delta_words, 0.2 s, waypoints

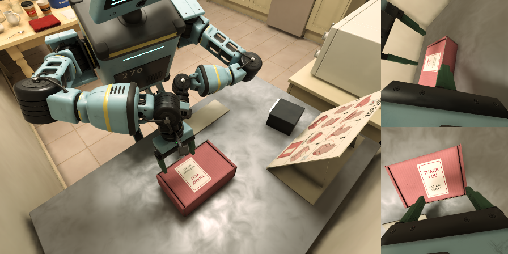R -57 604 364, 7 99 -11, -79 -1 -61, 100. L -68 646 487, -7 46 -89, -34 82 45, 0. Base. Camera 1555, -2 77 64, 100 3 0

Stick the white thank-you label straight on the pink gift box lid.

R left 13 up 29 near 22 tipaway 0 open 10 L right 10 up 36 away 23 tipaway 8 tipleft 6 open 55 B500500500
